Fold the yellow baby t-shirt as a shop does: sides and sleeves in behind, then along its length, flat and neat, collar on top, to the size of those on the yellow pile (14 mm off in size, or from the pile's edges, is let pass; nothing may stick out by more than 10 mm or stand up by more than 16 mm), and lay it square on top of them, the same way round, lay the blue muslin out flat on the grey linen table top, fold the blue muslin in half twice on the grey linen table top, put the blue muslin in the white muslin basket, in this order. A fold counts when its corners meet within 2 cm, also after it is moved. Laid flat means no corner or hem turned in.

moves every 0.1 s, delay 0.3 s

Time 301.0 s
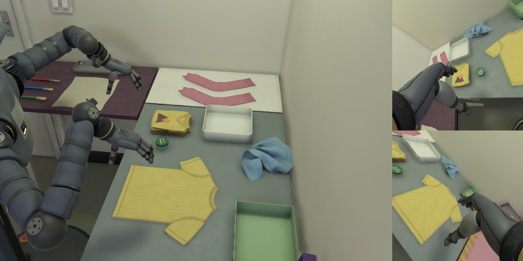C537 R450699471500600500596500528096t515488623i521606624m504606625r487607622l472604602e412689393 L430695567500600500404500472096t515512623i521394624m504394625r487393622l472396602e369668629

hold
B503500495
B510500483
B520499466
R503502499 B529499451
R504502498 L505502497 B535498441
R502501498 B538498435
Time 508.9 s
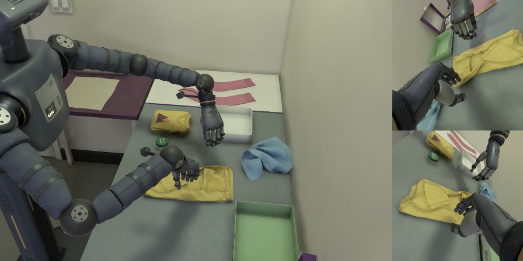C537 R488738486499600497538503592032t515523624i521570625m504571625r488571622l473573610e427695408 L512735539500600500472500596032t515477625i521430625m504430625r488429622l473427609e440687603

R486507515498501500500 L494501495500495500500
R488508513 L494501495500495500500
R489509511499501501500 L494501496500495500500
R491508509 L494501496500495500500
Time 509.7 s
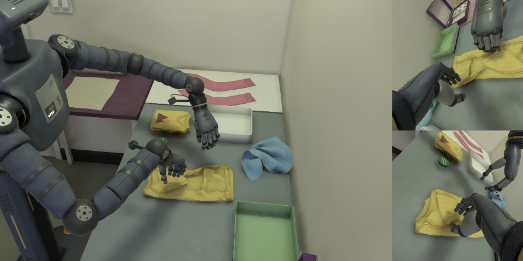C537 R476745499497600494540507591032t515523624i521570625m504571625r488571622l473573610e425700413 L507735535500600500457500590032t515477625i521430625m504430625r488429622l473427609e437688607

R499510501 L495501497500496500500
R499510501 L494501497500495500500
R499510500 L494502497500495500500
R499510500 L495502498500496500500
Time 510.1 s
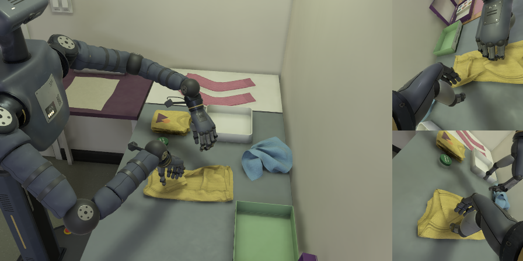C537 R475750500496600492541509591032t515523624i521570625m504571625r488571622l473573610e425702415 L504736533500600500450500587032t515477625i521430625m504430625r488429622l473427609e435688608

R499509500 L496501498500497500500
R500507500 L497501498500498500500
R500506500 L498501499500498500500
R500504500 L498501499
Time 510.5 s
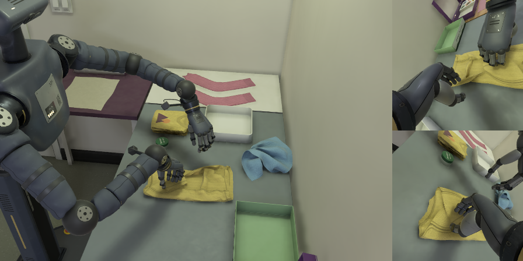C537 R474754501496600492541508591032t515523624i521570625m504571625r488571622l473573610e424704416 L502736532500600500444500583032t515477625i521430625m504430625r488429622l473427609e434689609

R500502500 L499500500500499500500
R500501500 L499500500
hold
hold
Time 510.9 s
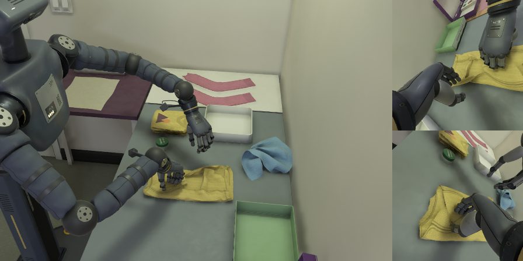C537 R474756501496600492541508591032t515523624i521570625m504571625r488571622l473573610e423705416 L501737532501600500442500582032t515477625i521430625m504430625r488429622l473427609e433689609

hold
R499501500
R497501500
R494501500
R492501501
R489501501
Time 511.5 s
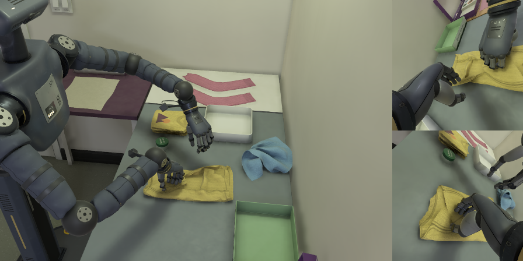C537 R474757501497600492541508591032t515523624i521570625m504571625r488571622l473573610e423705416 L501737532500600500442500581032t515477625i521430625m504430625r488429622l473427609e433689609

R486501501m500499500
R483501502
R482501502
R481501502
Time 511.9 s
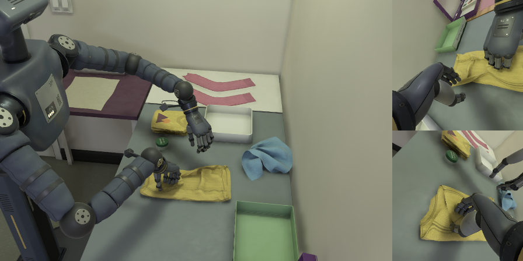C537 R470757501497600492541508591032t515523624i521570625m504571625r488571622l473573610e422706415 L501737532500600500442500581032t515477625i521430625m504430625r488429622l473427609e433689609

R481501502i500501501
R482501502m500501500
R482501502
R481501502
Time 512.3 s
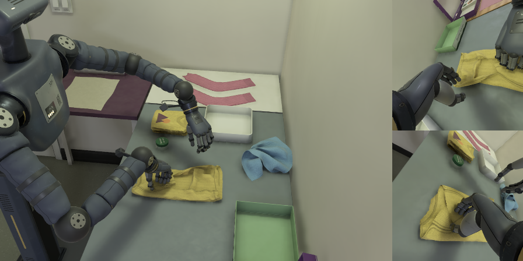C537 R462757502497600493541508591031t515523624i521570625m504570625r488571622l473573610e419708413 L501737532500600500442500581032t515477625i521430625m504430625r488429622l473427609e433689609

R481502502
R481501502
R481501501i501501499
R481501502
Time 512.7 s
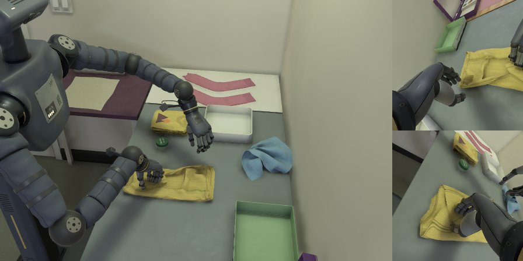C537 R454757503497600493541508591032t515523624i521570626m504570625r488571622l473573610e415710411 L501737532500600500442500581032t515477625i521430625m504430625r488429622l473427609e433689609

R481501502
R482501502
R482501502
R482501502
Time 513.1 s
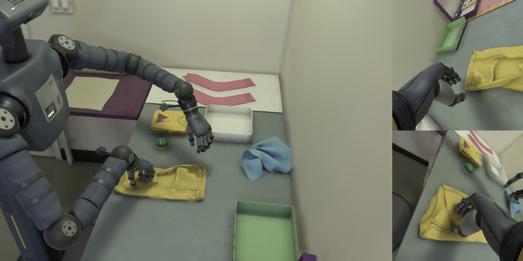C537 R446757504497600493541508591032t515523624i521571625m504570625r488571622l473573610e412712410 L501737532500600500442500581032t515477625i521430625m504430625r488429622l473427609e433689609

R483501502i500500501
R485501501
R488501501
R491501501i499500500
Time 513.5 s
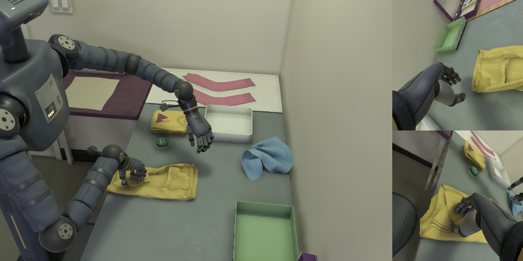C537 R438757505497600493541508591032t515523624i521571625m504570625r488571622l473573610e409714409 L501737532500600500442500581032t515477625i521430625m504430625r488429622l473427609e433689609

R494501501
R497502500
R499501500
R499501500
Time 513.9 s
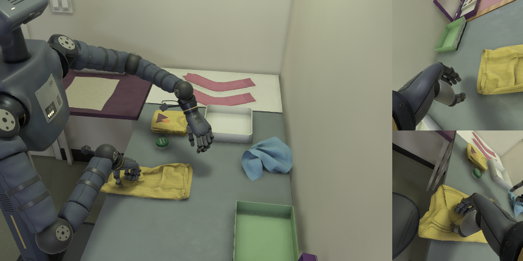C537 R433757505497600493541508591032t515523624i521570626m504570625r488571622l473573610e406715409 L501737532500600500442500581032t515477625i521430625m504430625r488429622l473427609e433689609

Ri501500500m500500501
hold
hold
hold
hold
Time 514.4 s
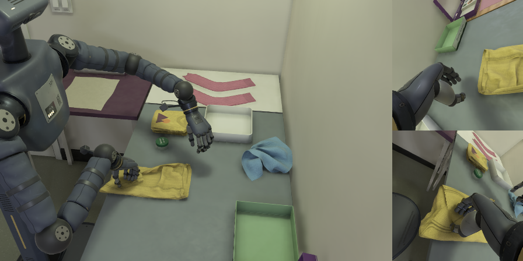C537 R432757505497600493541508591032t515523624i521570625m504570625r488571622l473573610e406715409 L501737532500600500442500581032t515477625i521430625m504430625r488429622l473427609e433689609

hold
Ri500501500m500501500 L499500499500499500500t500498500i500501500m500502500r500502500l500502500
R501502500 L497500498t500489500i500510500m500510500r500511500l500510500
L496500497500499501500t500496499i500501500m500501500r500506500l500506500
L495500497501498501500t501490498i500505499m500503499r500506500l500506500
L493501495501498500500t500496500i500506500m500505500r500504500l500505500
L492501494500497500500t500498500i500504500m500505500
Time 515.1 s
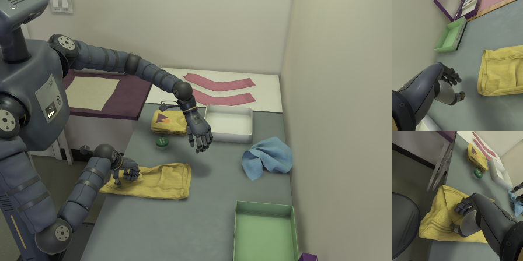C537 R432757505497600493541508591031t515523624i521570625m504570625r488571622l473573610e406715409 L500737531500600500441500581021t515471625i521435626m504435626r488435622l472433609e433689610

R500502500 L491501494500497501500t499499501i500504500m500505500
Rm500502501 L491501494501497501500t500497499i500503499m500501499
Ri500502501 L489501493501496501500t501489497i500506498m500502499
L488502492501495502500t500498500i500501500m500501500
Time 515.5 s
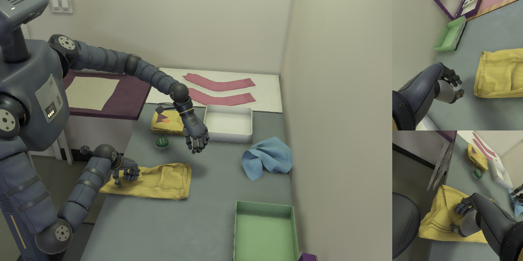C537 R432757505497600493541508591031t515523624i521570625m504570625r488571622l473573610e406715409 L497737529499600501438499578012t515467624i521439625m504439625r488440622l472439609e433690610

L487502491501495502500t500494498i500502499m500502499
L487503491501495501500t499505502i500498501m500501501
L487504491502494501500t500498499i500501500m500501500
Ri501502500 L486504490502494502500t500505502i500498501m500500501
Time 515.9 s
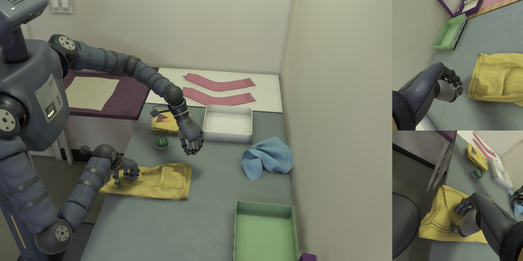C537 R432757505497600493541508591032t515523624i521570626m504570625r488571622l473573610e406715409 L492738526497600502433496574004t516461623i521443624m504441625r488441622l472439609e432691609

L486505490501494502500t500503501
Rm500502500 L487506491501493502500
L488506492502493502500
L489506492502494502500e503504493
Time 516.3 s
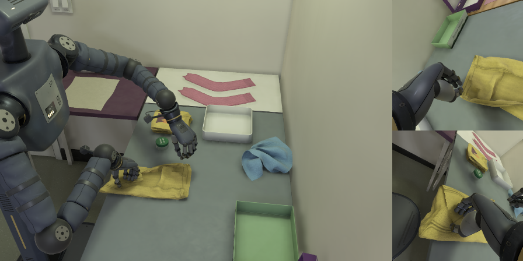C537 R432757505497600493541508591032t515523624i521570625m504570625r488571622l473573610e406715409 L486739522495600504427494568005t515462624i521443625m504442625r488441622l472439609e432694607

L489506493502494502500
Ri500502501m500502501 L491507494502493502500
L493507495501493502500
L494507496501493502500
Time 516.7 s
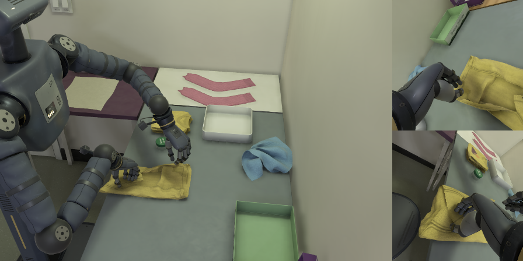C537 R432757505497600493541508591032t515523624i521570625m504570625r488571622l473573610e406715409 L480742518491599505420490560007t515464624i521442625m504442625r488441622l472439609e432697604

L495507497502493502500
L497508497502494502500
L499508498501495502500
Ri500503500 L499509499501496502500
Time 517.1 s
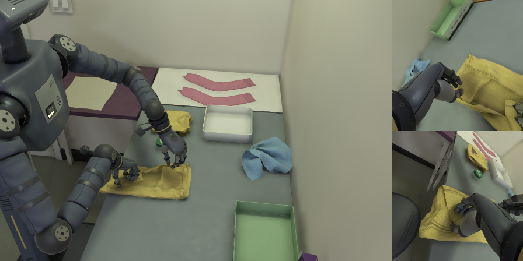C537 R432757505497600493541508591032t515523624i521570626m504571625r488571622l473573610e406715409 L477745516487599506415486550007t515464624i521442625m504442625r488441622l472439609e433700601

Rm500501501 L499511500
L500513500500499500500
L501513501
L501513501
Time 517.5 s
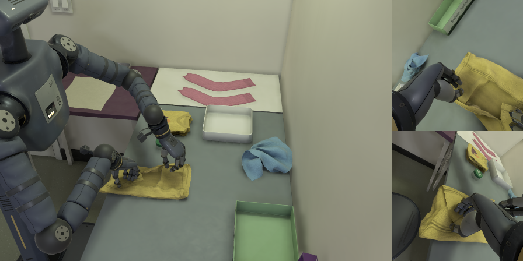C537 R432757505497600493541508591032t515523624i521570626m504571625r488571622l473573610e406715409 L476749515484598507412483544007t515464624i521442625m504442625r488441622l472439609e433702598

L500512500
L500510500
L502507500
L504504499
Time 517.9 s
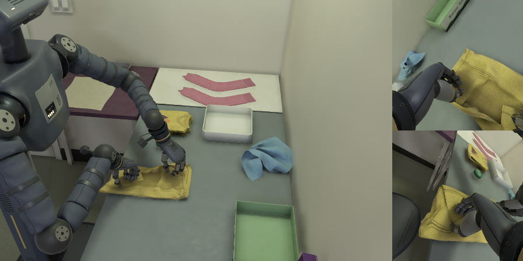C537 R432757505497600493541508591032t515523624i521571625m504570625r488571622l473573610e406715409 L476755515484598507411483543007t515464624i521442625m504442625r488441622l472439609e431704597

L507502499
L510501499
L511501499
Ri500502500 L511500499
